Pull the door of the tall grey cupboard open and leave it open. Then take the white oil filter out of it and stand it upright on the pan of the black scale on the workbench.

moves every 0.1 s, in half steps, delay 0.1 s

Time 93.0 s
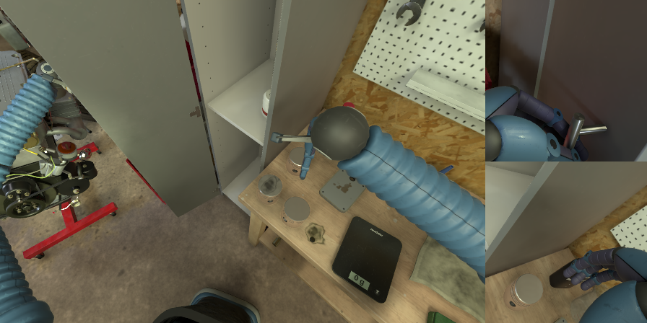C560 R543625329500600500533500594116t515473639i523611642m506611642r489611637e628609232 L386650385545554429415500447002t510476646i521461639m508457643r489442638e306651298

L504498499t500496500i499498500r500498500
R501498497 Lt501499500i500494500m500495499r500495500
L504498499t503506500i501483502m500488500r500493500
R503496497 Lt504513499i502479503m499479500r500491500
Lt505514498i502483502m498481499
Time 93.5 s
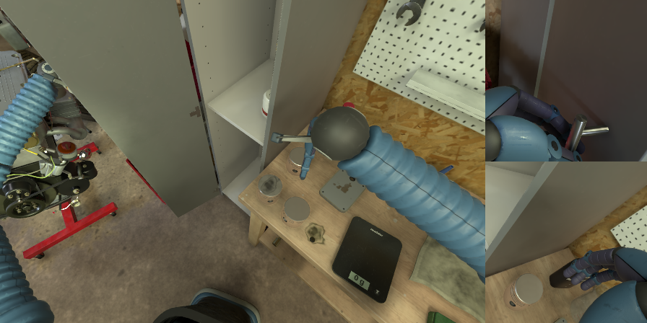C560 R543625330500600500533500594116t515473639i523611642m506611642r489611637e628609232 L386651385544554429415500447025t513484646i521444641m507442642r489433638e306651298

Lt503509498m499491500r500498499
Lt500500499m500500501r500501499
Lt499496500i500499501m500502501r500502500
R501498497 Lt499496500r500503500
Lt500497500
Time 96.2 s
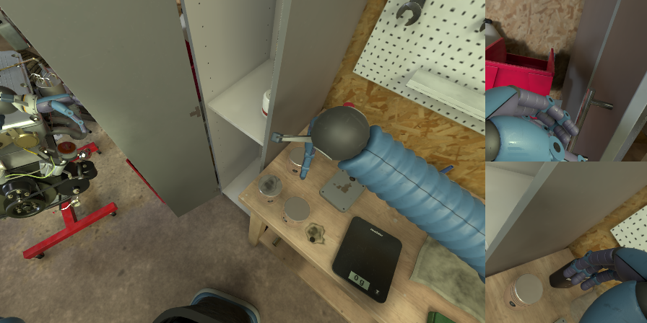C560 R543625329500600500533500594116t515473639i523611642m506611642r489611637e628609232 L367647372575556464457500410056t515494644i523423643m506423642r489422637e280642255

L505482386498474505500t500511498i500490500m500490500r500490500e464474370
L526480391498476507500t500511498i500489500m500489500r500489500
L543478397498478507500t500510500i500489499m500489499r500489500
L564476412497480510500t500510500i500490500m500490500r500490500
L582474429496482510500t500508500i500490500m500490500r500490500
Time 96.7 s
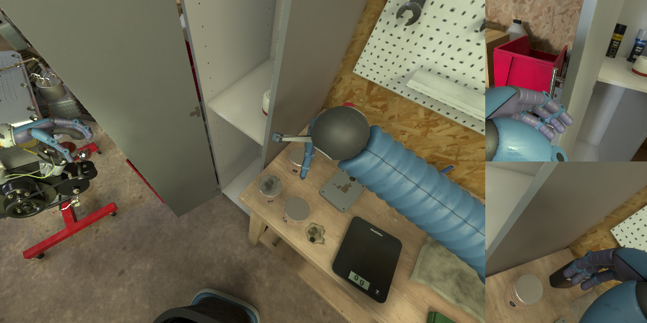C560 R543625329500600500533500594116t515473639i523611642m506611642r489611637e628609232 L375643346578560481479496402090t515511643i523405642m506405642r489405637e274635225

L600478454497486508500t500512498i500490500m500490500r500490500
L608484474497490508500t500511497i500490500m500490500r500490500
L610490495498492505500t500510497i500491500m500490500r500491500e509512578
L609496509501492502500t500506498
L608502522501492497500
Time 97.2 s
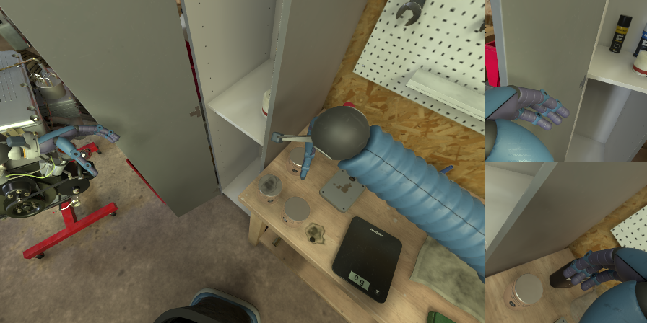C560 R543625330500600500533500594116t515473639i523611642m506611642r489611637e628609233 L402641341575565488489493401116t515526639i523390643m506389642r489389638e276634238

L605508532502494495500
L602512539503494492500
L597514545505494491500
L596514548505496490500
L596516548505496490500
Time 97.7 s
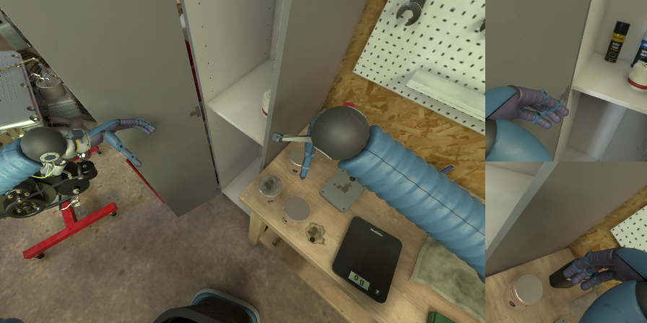C560 R543625330500600500533500594116t515473639i523611642m506611642r489611637e628609232 L428644353580560493494497400116t515527639i523390642m506389642r489389638e285646268

L596516548506496489500
L594516549506494487500
L594514549506494487500e566550590
L594514549506496487500
L594514549506496487500
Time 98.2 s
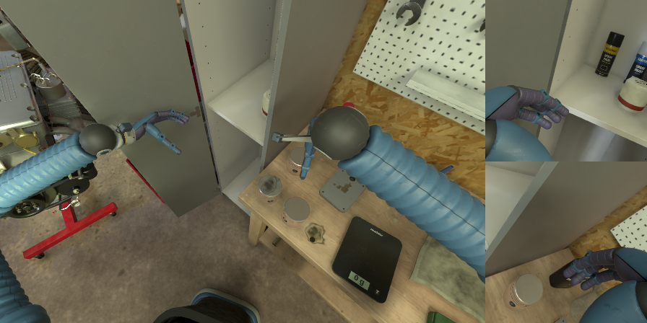C560 R543625330500600500533500594116t515473639i523611642m506611642r489611637e628609232 L454649367586551498497502400116t515527639i523390642m506389642r489389638e302660292

L594518549504496488500
L595516551505494485500
L595514551505494485500e587558567
L595516551503494486500e591558561
L593514551502494484500e595560555
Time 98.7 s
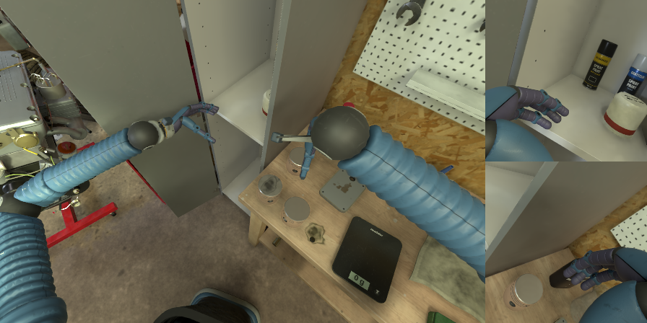C560 R543625330500600500533500594116t515473639i523611642m506611642r489611637e628609233 L479654382592540503501505400116t515527639i523390642m506389642r489389638e324674311

L593512551502494484500e597560550
L593512551502494484500
L594508549502494484500
L589506545503494486500
L572502536502496488500
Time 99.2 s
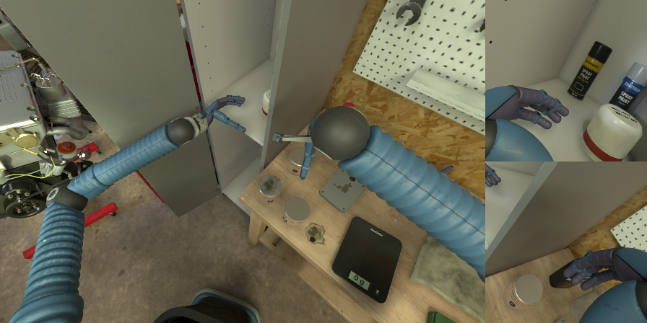C560 R543625330500600500533500594116t515473639i523611642m506611642r489611637e627609233 L504656396596527507506506400116t515527639i523390642m506389642r489389638e350689322

L553500524501496491500e563524518
L526496511e534512510
L507496502
hold
hold
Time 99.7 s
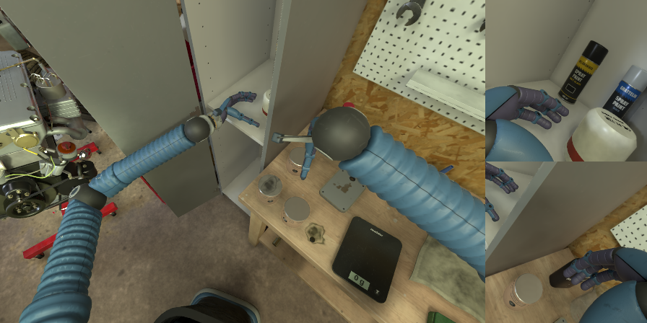C560 R543625329500600500533500594116t515473639i523611642m506611642r489611637e628609232 L511657399597523509508506400116t515527639i523390642m506389642r489389638e358692324

hold
L499496498
hold
L497496499
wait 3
L517498506499500498500
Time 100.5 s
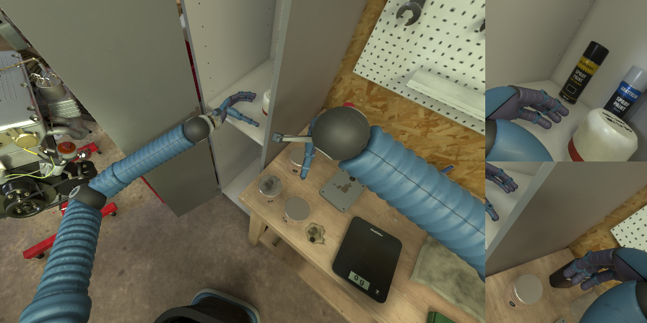C560 R543625330500600500533500594116t515473639i523611642m506611642r489611637e627609233 L511657400597523509508506401116t515527639i523390642m506389642r489389638e358692324

L536498516500500494500
L553498524499498492500
L560498526499498492500
L563496523500498494500e572514513
L557496520500498494500t500497501i500501500m500502500r500501500e569512511
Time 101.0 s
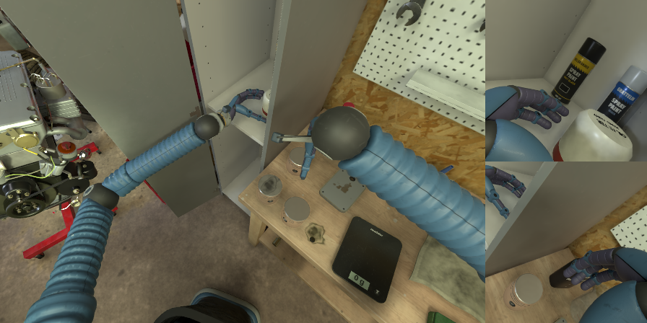C560 R543625330500600500533500594116t515473639i523611642m506611642r489611637e627609233 L522657405598518509509504400116t515527639i523390642m506389642r489389638e373696327

L547494516500498494500t500494502i500505500m500506500r500505500e559512507
L532496511t500493502i500508500m500509500r500508500
L517494504501500497500t500493502i500504500m500505500r500505500
R497496499 Li500504500m500505500r500505500
Lt500498500i500503500
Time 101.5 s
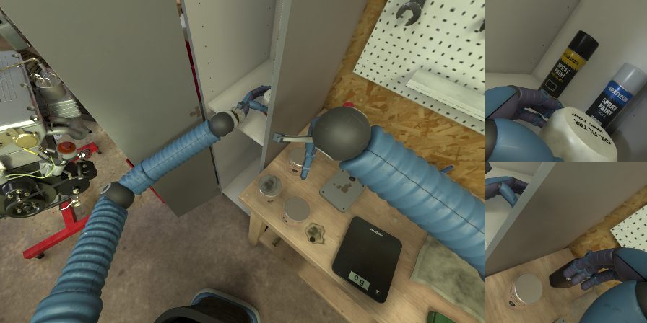C560 R543625330500600500533500594116t515473639i523611642m506611642r489611637e628609232 L532657409598515510509504401107t515519641i523396642m506397642r489396638e381698329

Lt500497502i501500500m500501500r500501500
Lt500488500i500502500m500503500r500503500
L499496498i500504500m500505500r500505500
Lt500495498r500505500
Li500504500m500505500r500505500
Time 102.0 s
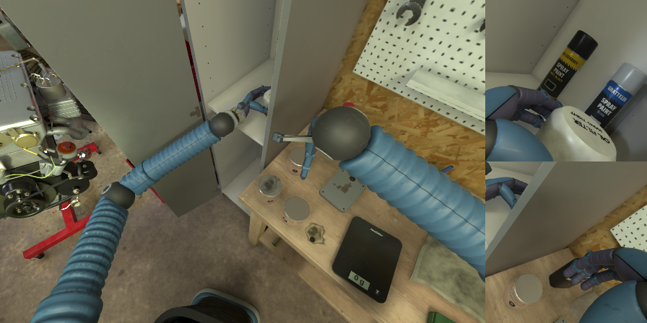C560 R543625330500600500533500594116t515473639i523611642m506611642r489611637e627609233 L532656409598514510510504401088t515506642i523401642m506403642r489403637e381698329

Li500504500m500505500r500505500
Li500504500m500505500r500505500
Lt500503502i500504500m500505500r500505500
Lt500505501i500504500m500505500r500505500
Li500504500m500505500r500505500
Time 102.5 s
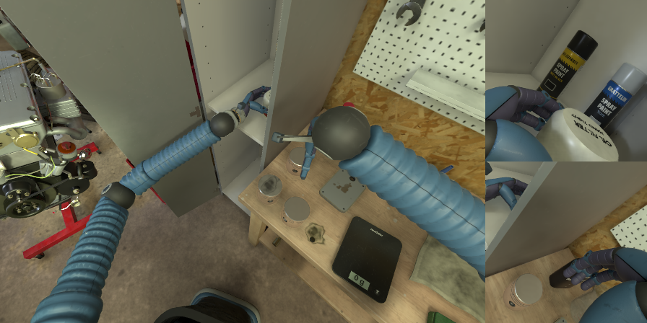C560 R543625330500600500533500594116t515473639i523611642m506611642r489611637e627609233 L532656409598514510510504401088t514512644i523408642m506410642r489409637e381698329

L497496499i500504500m500501500r500501500
Lt500485505i500503500m500502499
Lt501468507i499511499m500507498r500503500
Lt501455506i499521498m500513498r500506500
Lt501455504i499525497m500517497r501508499
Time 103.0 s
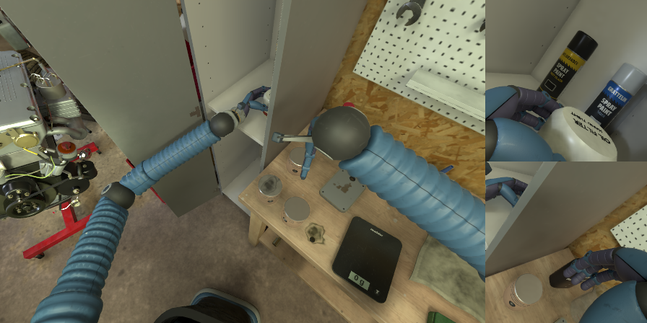C560 R543625330500600500533500594116t515473639i523611642m506611642r489611637e627609233 L532656409598514510510504401089t515511643i523408642m506407642r489406638e381698328

Lt501457504r501508499
hold
Li498527497r500509500
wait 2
L490490491
L477482481
L460474470
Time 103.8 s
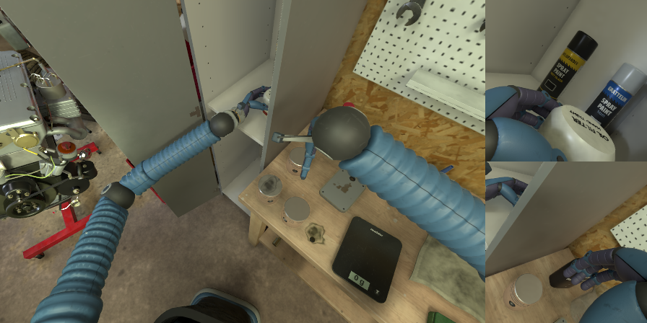C560 R543625330500600500533500594116t515473639i523611642m506611642r489611637e627609233 L531656408598515510510504401087t514508644i523406642m506405642r489404638e379698328

L447468459e448492493
L433466445500502500500e430490487
L425466431e421492480
L422470421500504500500e414494474
L423478414500504500500e412496468
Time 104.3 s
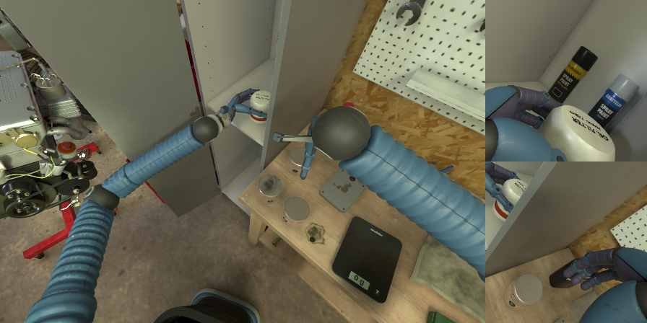C560 R543625330500600500533500594116t515473639i523611642m506611642r489611637e627609233 L515649394598514510509504401087t514508644i523406642m506405642r489404638e360696323

L430484409500504500500e418500466
L442486402500506500500t501462504r501509500e426500465
L458492394500508500500e440504468
L477492388500508500500e457506474
L505496388500508500500e488514485
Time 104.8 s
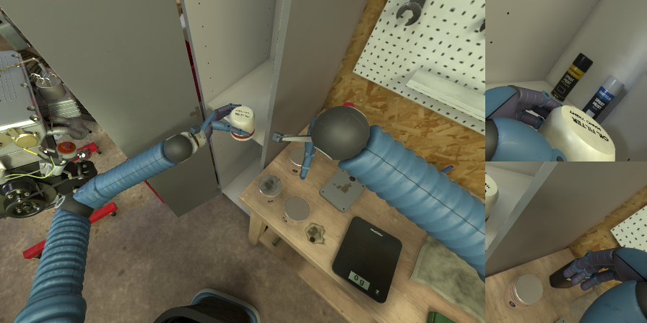C560 R543625330500600500533500594116t515473639i523611642m506611642r489611637e627609233 L499646369599514506505504400085t514507645i523407643m506406642r489405638e343697315

L530498391500510500500e516520498
R503498497 L554500397500510500500e543526511
L568500406500510500500e566530519
L580500415500510500500e583532525
L584502419500510500500e593532523
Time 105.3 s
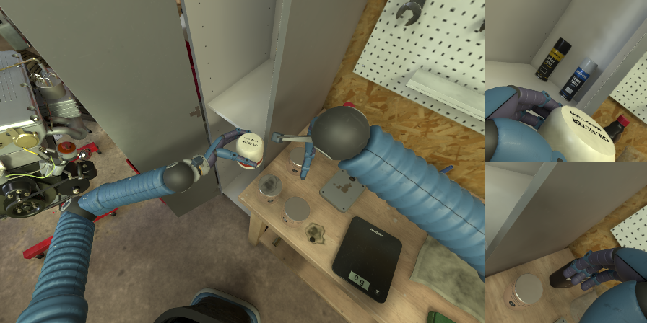C560 R543625330500600500533500594116t515473639i523611642m506611642r489611637e628609233 L511647343599514498498503400087t514508644i523407643m506406642r489405638e355704318

L587500425502508499500e601530522
L589498426502508499500e606528518
L590502428501506502500e609526515
R497496497 L591502430500506500500t503463504m500519498e611524510
L591506432500506500500e609524504
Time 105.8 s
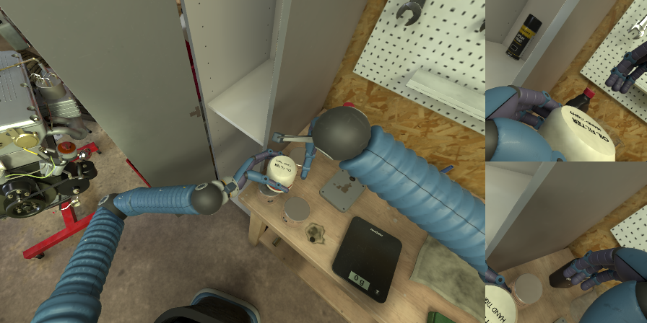C560 R543625330500600500533500594116t515473639i523611642m506611642r489611637e627609233 L534649323599514492491504400086t514508644i523407643m506406642r489405638e383711322

L592510434500506500500e609524498
R497496499 L591510436e607522492
L591514436500504500500e604524487
L589518437e600526480
L590524439500502500500e597526474
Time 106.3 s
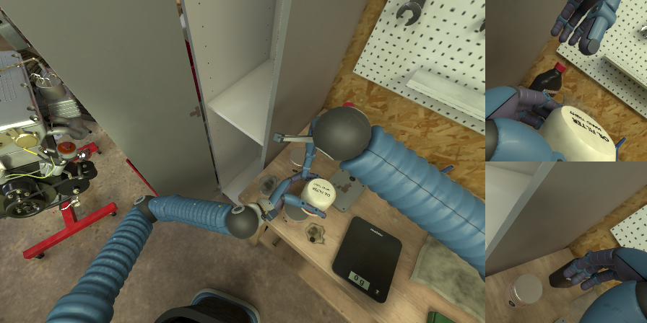C560 R543625329500600500533500594116t515473639i523611642m506611642r489611637e627609233 L560653306598514487487504401087t514509644i523408643m506406643r489405638e412717320

L588526439e593526470
L588532439e589528465
L587536442e587530459
L585540443500498500500e585530454
L581546444502494499500t502463504r501509500e578532448
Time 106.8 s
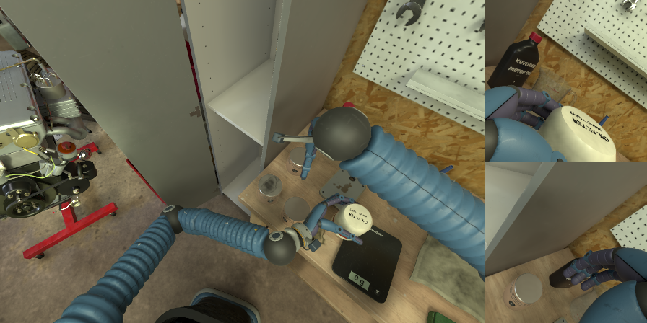C560 R543625329500600500533500594116t515473639i523611642m506611642r489611637e627609233 L584662290598514487486504401087t514509644i523408643m506406643r489405638e436724310

L578546448502492499500e573530445
L566546455500492500500e559516459
L552542462500494500500e540486493
L535532475500496500500e524464518
L522520485500496500500e517460526
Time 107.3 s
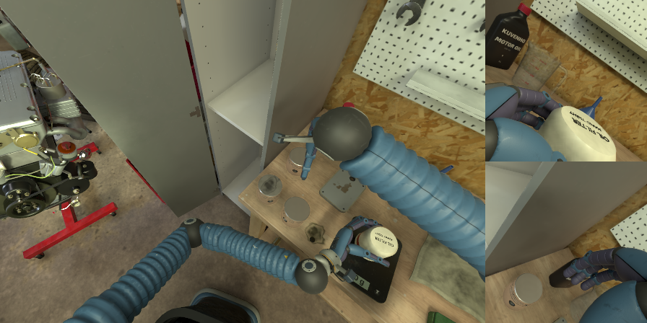C560 R543625329500600500533500594116t515473639i523611642m506611642r489611637e627609233 L602675279599514493492504400086t514509644i523408643m506407643r489406638e450724304

L508510493e508474516
Le503488507
hold
hold
Lt502464504
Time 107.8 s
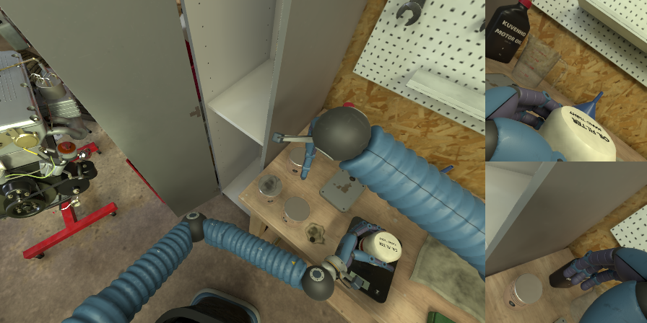C560 R543625329500600500533500594116t515473639i523611642m506611642r489611637e627609233 L605678278599514494494504400086t514508644i523408643m506407643r489406638e451721306

hold
hold
L496494500
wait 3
L497498499t502465504e500494504
L497502499501500502500e498484512
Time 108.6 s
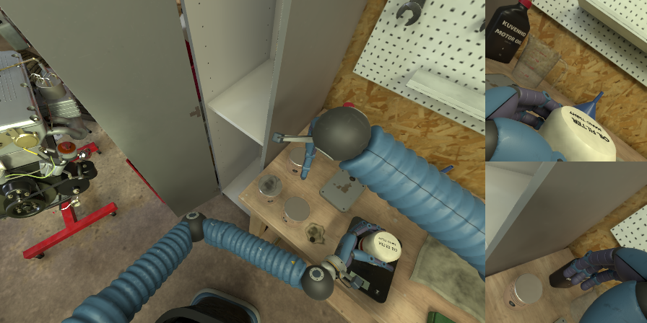C560 R543625330500600500533500594116t515473639i523611642m506611642r489611637e627609233 L604678278599514494494504400086t514509644i523408643m506407643r489406638e451721307

L497504499e499484513
L497506497501500502500e498492507
L497508497501500502500e498500501
L497504499e497502499
L497506499e497504499
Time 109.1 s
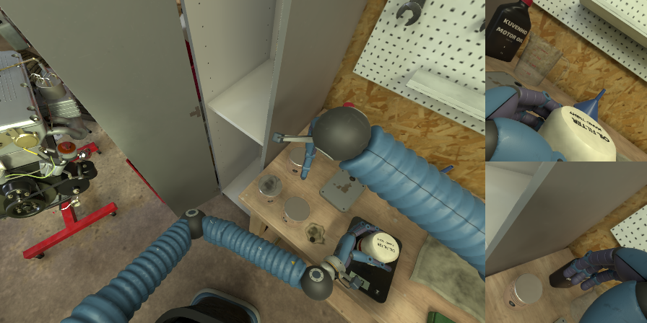C560 R543625330500600500533500594116t515473639i523611642m506611642r489611637e627608233 L604680278599516495494505400086t515509644i523408643m506407643r489406638e450719308

L497508499
R497496499 L497506499
L497496499
hold
R497498499
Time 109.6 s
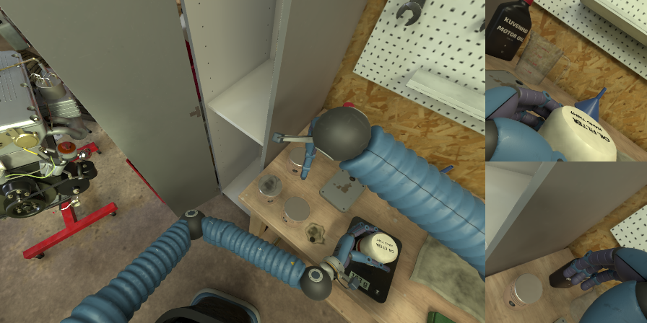C560 R543625329500600500533500594116t515473639i523611642m506611642r489611637e627609233 L604682278599516495494505400087t515509644i523408643m506407643r490406638e450720308

hold
hold
hold
Lt500467504i498526497m499517498r500508500
Lt500484503i499512499m500508499r500504500
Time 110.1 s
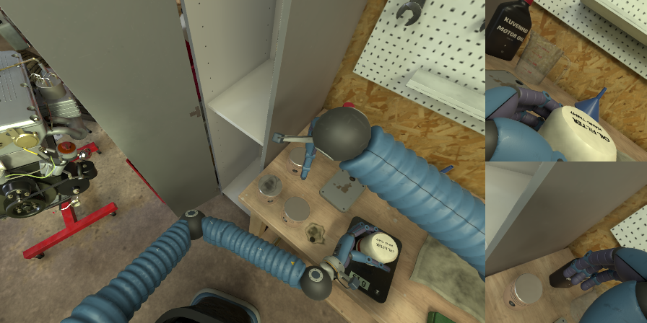C560 R543625330500600500533500594116t515473639i523611642m506611642r489611637e627609233 L604682278599516495494505400087t515509644i523408643m506407643r489406638e450720308

Lt500500501i501500500m501500500r501500500
Lt501500500i500499500m500499500r500499500
Lt501500498m500499500r500499500
Li500499500m500499500r500499500
Lt501499499i500499500m500499500r500499500
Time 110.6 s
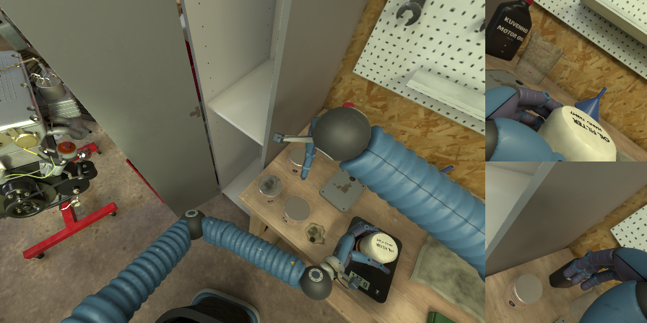C560 R543625330500600500533500594116t515473639i523611642m506611642r489611637e627609233 L604682278599516495494505400097t514516640i523405643m506404643r489403638e450720308

Lt501500500i500496500m500496500r500495500
Lt500507498i500491500m500492500r500491500
Lm500493499r500493500
hold
Lr500500499
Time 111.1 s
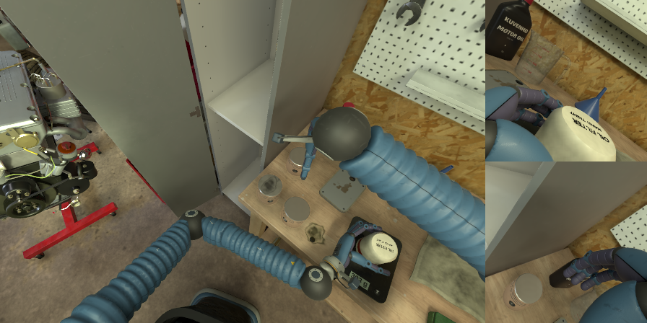C560 R543625330500600500533500594116t515473639i523611642m506611642r489611637e627609233 L604682278599516495494505400110t515521641i523396643m506396642r489395638e450720308

hold
L490490502t500503499i500497500m500497500r500496500
L476482510t500506498i500494500m500493500r500493500
L459472521e468490521
L443462529e454484531
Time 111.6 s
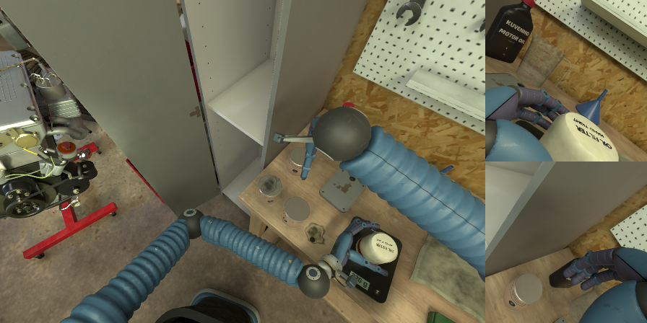C560 R543625329500600500533500594116t515473639i523611642m506611642r489611637e627609233 L600679280599516495494505400116t515526639i523390643m507390642r489389637e446719310

L433454533e447480534
L429452537e441480536
L427448538e439478535
L429452537e438478533
L437454531e444478526
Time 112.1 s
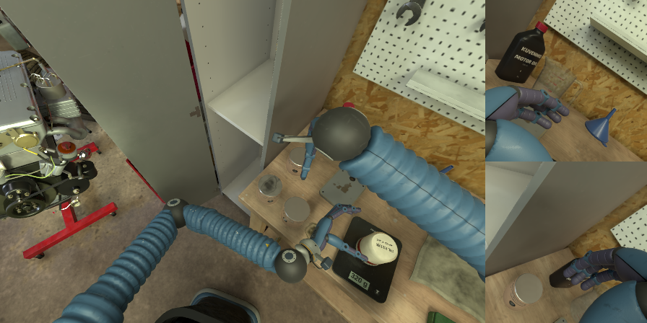C560 R543625330500600500533500594116t515473639i523611642m506611642r489611637e627609233 L582667290599516495494505400116t515527639i523390643m507389642r489389637e431713319

L448464525e452482521
L465474516e468490512
Le485498506
hold
hold
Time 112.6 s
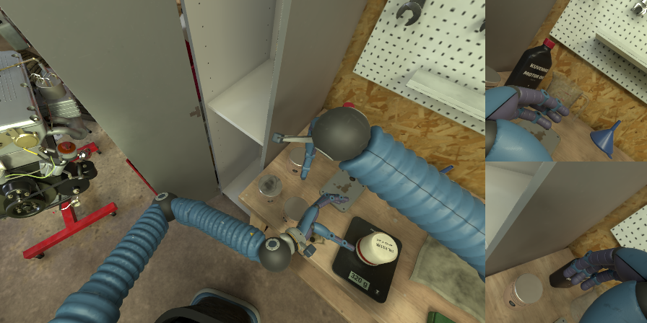C560 R543625330500600500533500594116t515473639i523611642m506611642r489611637e627609233 L575663294599516494494505400116t515527639i523390643m507389642r489389637e424710323

hold
hold
hold
hold
L497496499
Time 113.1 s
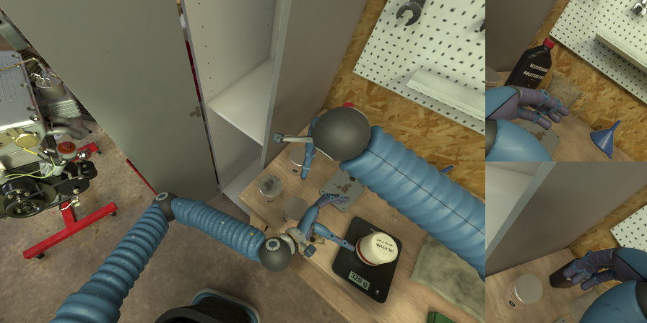C560 R543625330500600500533500594116t515473639i523611642m506611642r489611637e627609233 L575663294599516495494505400116t515527639i523390643m507389642r489389637e424710323

hold
hold
hold
hold
hold
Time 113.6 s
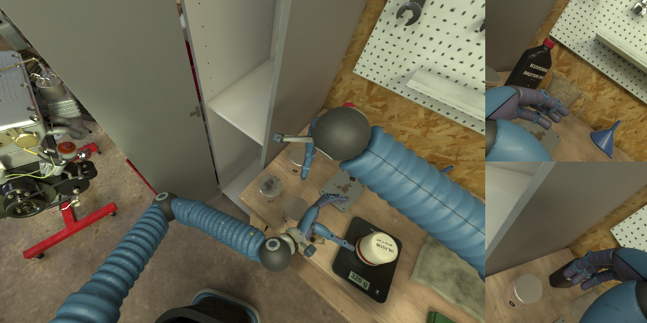C560 R543625330500600500533500594116t515473639i523611642m506611642r489611637e627609233 L575663294599516495494505400116t515527639i523390643m507389642r489389637e424710323

done
